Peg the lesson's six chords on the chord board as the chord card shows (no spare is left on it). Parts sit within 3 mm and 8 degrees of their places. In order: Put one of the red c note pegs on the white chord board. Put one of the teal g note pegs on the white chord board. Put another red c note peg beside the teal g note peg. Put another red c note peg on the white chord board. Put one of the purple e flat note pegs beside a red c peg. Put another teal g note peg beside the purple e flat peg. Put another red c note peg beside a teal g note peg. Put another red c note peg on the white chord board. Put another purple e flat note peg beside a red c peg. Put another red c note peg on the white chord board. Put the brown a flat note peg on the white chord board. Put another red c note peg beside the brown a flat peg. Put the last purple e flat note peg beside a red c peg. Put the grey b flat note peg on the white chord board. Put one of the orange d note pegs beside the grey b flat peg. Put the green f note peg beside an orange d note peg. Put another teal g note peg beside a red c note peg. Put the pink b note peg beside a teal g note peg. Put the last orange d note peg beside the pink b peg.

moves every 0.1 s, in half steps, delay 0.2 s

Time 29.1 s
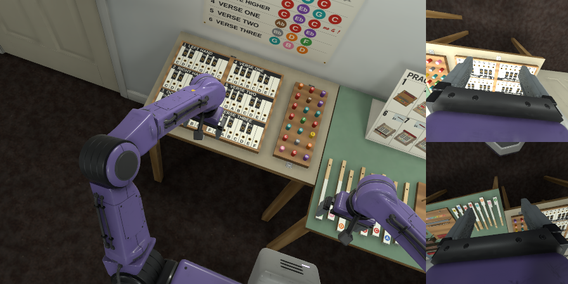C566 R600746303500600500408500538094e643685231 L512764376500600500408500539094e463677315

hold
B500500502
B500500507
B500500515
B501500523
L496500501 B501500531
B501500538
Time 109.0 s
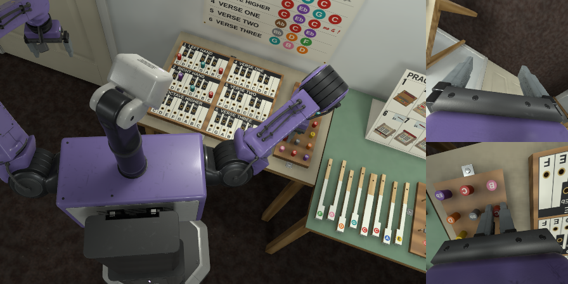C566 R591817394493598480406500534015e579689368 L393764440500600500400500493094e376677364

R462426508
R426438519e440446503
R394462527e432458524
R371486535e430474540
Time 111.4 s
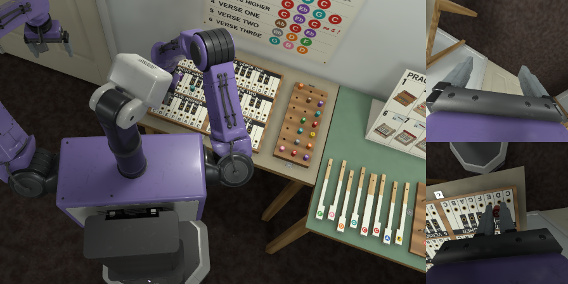C566 R475807424494598480406501534015e510690392 L393764440500600500400500493094e376677364

R499516503
hold
R500500500
hold
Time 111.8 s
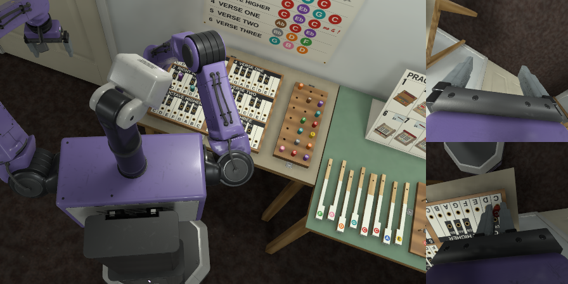C566 R472812425493598480406500534015e509693394 L393764440500600500400500493094e376677364

hold
hold
R502502499
R502506499
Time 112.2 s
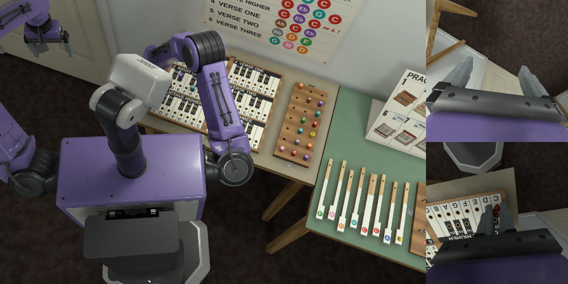C566 R472812425493598480406500534015e509693394 L393764440500600500400500493094e376677364

R502508499
R500510500
R500512500
R500512500
R500512500
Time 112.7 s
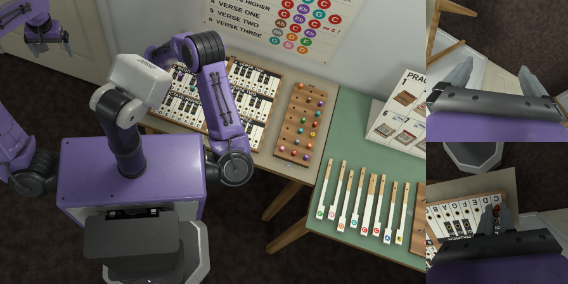C566 R472814425493598480406500534015e509694395 L393764440500600500400500493094e376677364

R500512500
R500512500
R500512500
R500510500
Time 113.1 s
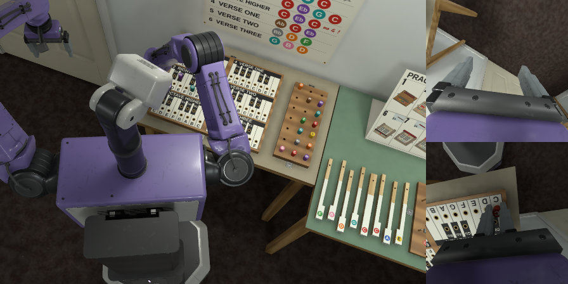C566 R472816425493598480406500534015e508696395 L393764440500600500400500493094e376677364

hold
hold
hold
R500500500500500500514
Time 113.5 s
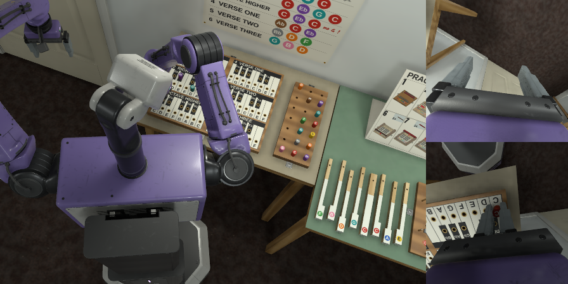C566 R472817425493598480406500534015e508697396 L393764440500600500400500493094e376677364

hold
hold
hold
R500496500
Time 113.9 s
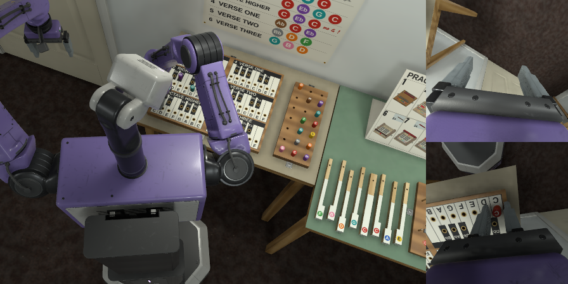C566 R472817425493598480406500534029e508697396 L393764440500600500400500493094e376677364

R500484500
R504468500
R522454498
R548446493
R584458487
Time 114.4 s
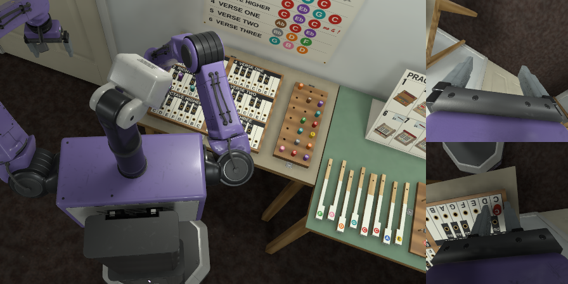C566 R474812424493598481406500534029e509694394 L393764440500600500400500493094e376677364

R611476481
R628494478
R635500473
R635500470
